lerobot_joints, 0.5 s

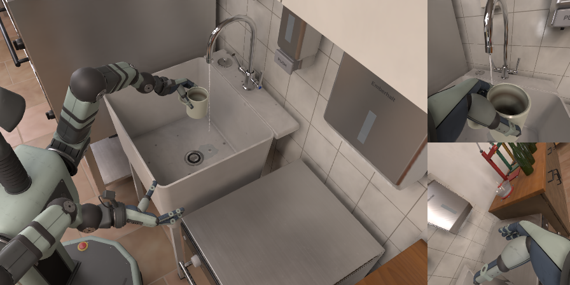R joints 145 22 73 132 50 34 104, 453 59 1078, 42 91 0, 83 -39 -40, 81, tips 13 -10 103, 18 89 104, 3 90 105, -11 90 102. L joints 156 -4 -73 128 -38 14 57, 390 532 990, 73 -6 -68, -7 -100 1, 73, tips 12 4 105, 17 -85 106, 3 -79 106, -10 -79 102. Torso joints 571. Camera 697 -438 1941, -15 63 -76, 97 25 1
{"right_j1.pos": 145.5, "right_j2.pos": 22.4, "right_j3.pos": 73.5, "right_j4.pos": 132.1, "right_j5.pos": 50.4, "right_j6.pos": 34.5, "right_j7.pos": 103.8, "right_grip.pos": 100, "right_thumb_x.pos": 12.5, "right_thumb_y.pos": -10.3, "right_thumb_z.pos": 103.3, "right_index_x.pos": 17.8, "right_index_y.pos": 89.0, "right_index_z.pos": 104.3, "right_middle_x.pos": 3.3, "right_middle_y.pos": 89.6, "right_middle_z.pos": 105.3, "right_ring_x.pos": -10.6, "right_ring_y.pos": 89.9, "right_ring_z.pos": 102.2, "left_j1.pos": 156.3, "left_j2.pos": -3.6, "left_j3.pos": -73.2, "left_j4.pos": 128.2, "left_j5.pos": -38.5, "left_j6.pos": 13.9, "left_j7.pos": 56.7, "left_grip.pos": 90, "left_thumb_x.pos": 11.5, "left_thumb_y.pos": 3.6, "left_thumb_z.pos": 105.0, "left_index_x.pos": 16.6, "left_index_y.pos": -84.5, "left_index_z.pos": 105.7, "left_middle_x.pos": 2.6, "left_middle_y.pos": -79.2, "left_middle_z.pos": 105.8, "left_ring_x.pos": -10.2, "left_ring_y.pos": -79.3, "left_ring_z.pos": 101.9, "t1.pos": 571.0}

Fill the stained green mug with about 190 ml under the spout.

{"right_j1.pos": 145.6, "right_j2.pos": 22.5, "right_j3.pos": 73.5, "right_j4.pos": 132.1, "right_j5.pos": 50.4, "right_j6.pos": 34.3, "right_j7.pos": 103.8, "right_grip.pos": 100, "right_thumb_x.pos": 12.5, "right_thumb_y.pos": -10.3, "right_thumb_z.pos": 103.3, "right_index_x.pos": 17.8, "right_index_y.pos": 89.0, "right_index_z.pos": 104.3, "right_middle_x.pos": 3.3, "right_middle_y.pos": 89.6, "right_middle_z.pos": 105.3, "right_ring_x.pos": -10.6, "right_ring_y.pos": 89.9, "right_ring_z.pos": 102.2, "left_j1.pos": 151.0, "left_j2.pos": 8.6, "left_j3.pos": -75.0, "left_j4.pos": 110.4, "left_j5.pos": -34.3, "left_j6.pos": 10.6, "left_j7.pos": 65.0, "left_grip.pos": 72, "left_thumb_x.pos": 15.0, "left_thumb_y.pos": -30.3, "left_thumb_z.pos": 105.2, "left_index_x.pos": 16.6, "left_index_y.pos": -68.6, "left_index_z.pos": 108.7, "left_middle_x.pos": 3.1, "left_middle_y.pos": -69.8, "left_middle_z.pos": 105.5, "left_ring_x.pos": -10.2, "left_ring_y.pos": -79.1, "left_ring_z.pos": 102.0, "t1.pos": 570.3}
